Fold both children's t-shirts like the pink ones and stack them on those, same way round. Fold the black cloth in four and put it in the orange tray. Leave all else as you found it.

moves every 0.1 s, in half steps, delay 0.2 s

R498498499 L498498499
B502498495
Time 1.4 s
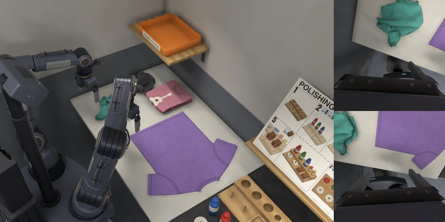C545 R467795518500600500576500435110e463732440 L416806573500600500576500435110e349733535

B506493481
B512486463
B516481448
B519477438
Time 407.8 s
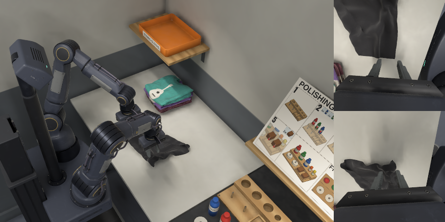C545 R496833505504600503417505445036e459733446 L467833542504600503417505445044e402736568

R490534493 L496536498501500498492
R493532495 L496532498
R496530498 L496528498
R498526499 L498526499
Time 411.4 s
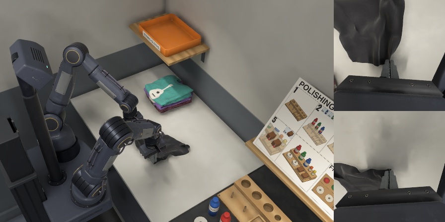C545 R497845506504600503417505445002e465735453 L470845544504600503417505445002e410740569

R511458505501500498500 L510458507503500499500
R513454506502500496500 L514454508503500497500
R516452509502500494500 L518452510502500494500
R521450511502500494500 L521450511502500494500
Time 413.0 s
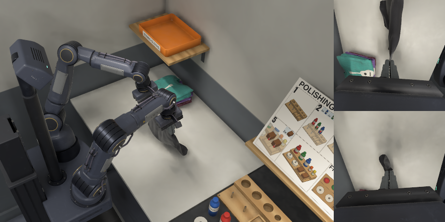C545 R517804515515598510418518446002e460733448 L491804555515598510418518446002e406738567

R525454513 L525454513504500495500
R524454510503500497500 L525456513504500495500
R524456510504500495500 L523456512502500494500
R522458510502500494500e514506508 L521458511502500494500
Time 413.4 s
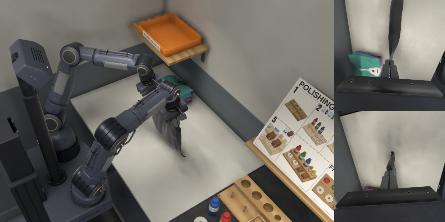C545 R523793518518598512419522446002e462734451 L497793558518598512418522446002e409739566

R521456511502500494500 L523456512
R522462510 L521460511503500497500
R512476507 L512476507
R503490503501500498500
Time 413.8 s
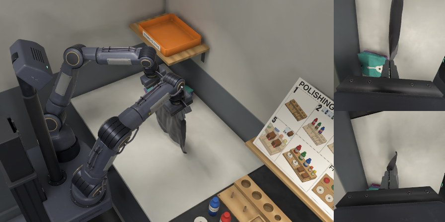C545 R528785520521597514419525446002e464734452 L502785560520597513419524447002e412740565

L498498499
hold
hold
hold
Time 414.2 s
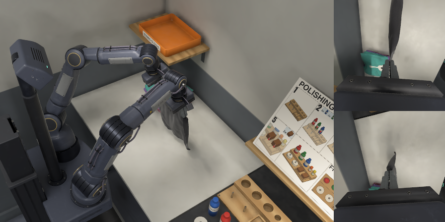C545 R529783521521597514420526446002e465735454 L503783561521597514419525447002e414740564

L498498499501500498500
hold
hold
hold
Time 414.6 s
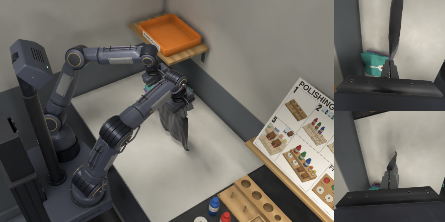C545 R529783521521597514420526446002e465735454 L503783561521597515419526447002e414740564

hold
hold
hold
hold
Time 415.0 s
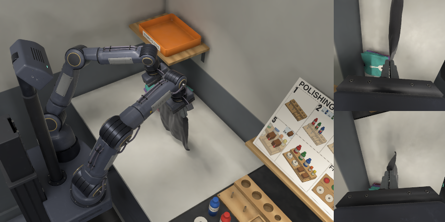C545 R529783521521597514420526446002e465735454 L503783561521597515419526447002e414740564

hold
hold
hold
hold
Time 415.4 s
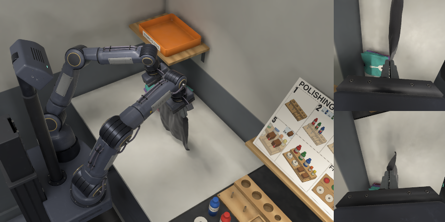C545 R529783521521597514420526446002e465735454 L503783561521597515419526447002e414740564

hold
hold
hold
hold
hold
